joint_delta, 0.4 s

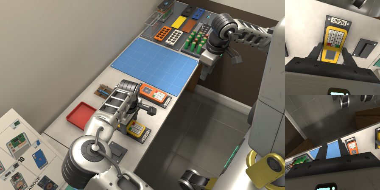R joints 88 70 -61 123 -74 113 -124, 330 -290 171, 0 0 -100, 0 100 0, 35. L joints 106 9 -116 85 109 -70 79, 456 10 27, 0 1 -100, -18 98 1, 65. Torso joints 303. Base. Camera 159 307 759, 38 -48 -79, -76 -65 3

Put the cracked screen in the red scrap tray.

R500500500501500500500500 L506503506502504493499500 B500500500
